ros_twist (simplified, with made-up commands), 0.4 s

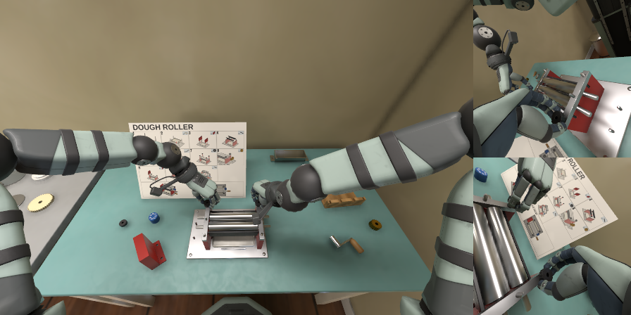R 422 -81 978, -1 0 -100, 93 36 -1, 17, tips 13 24 104, 21 54 105, 5 53 105, -9 36 47. L 424 87 979, 1 -1 -100, 33 95 0, 17, tips 13 -24 104, 20 -54 106, 5 -54 105, -8 -35 47. Base. Camera 135 -2 1480, 70 -1 -72, -2 -100 0

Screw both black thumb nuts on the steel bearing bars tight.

right_twist: {linear: {x: -0.001, y: 0.003, z: 0.000}, angular: {x: -0.01, y: 0.00, z: -1.78}}
right_gripper: {position: 0.002}
right_thumb: {thumb_x: 0.000, thumb_y: 0.000, thumb_z: 0.000}
right_index: {index_x: 0.000, index_y: 0.000, index_z: 0.000}
right_middle: {middle_x: 0.000, middle_y: 0.000, middle_z: 0.000}
right_ring: {ring_x: 0.000, ring_y: 0.000, ring_z: 0.000}
left_twist: {linear: {x: -0.001, y: 0.001, z: -0.001}, angular: {x: 0.01, y: -0.01, z: -1.79}}
left_gripper: {position: 0.002}
left_thumb: {thumb_x: 0.002, thumb_y: -0.021, thumb_z: -0.011}
left_index: {index_x: -0.001, index_y: 0.010, index_z: -0.004}
left_middle: {middle_x: 0.000, middle_y: 0.012, middle_z: -0.006}
left_ring: {ring_x: -0.003, ring_y: -0.003, ring_z: -0.003}
cmd_vel: {linear: {x: 0.000, y: 0.000}, angular: {z: 0.000}}
